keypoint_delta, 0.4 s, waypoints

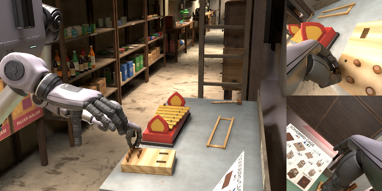R -104 289 680, 34 93 -10, 92 -36 -16, 96, tips 15 -12 123, 26 105 124, 5 106 125, -16 106 122, -40 102 103. L -63 664 1418, 0 100 0, -73 0 -68, 17, tips 15 -31 125, 22 -63 126, 5 -62 126, -11 -40 66, -27 -38 60. Base. Camera 728, -1 29 96, 100 3 0

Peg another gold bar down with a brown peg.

R500500500 L500500500512500512487500489t500492500i499509500m500508500r500500500l500500500 B500500500
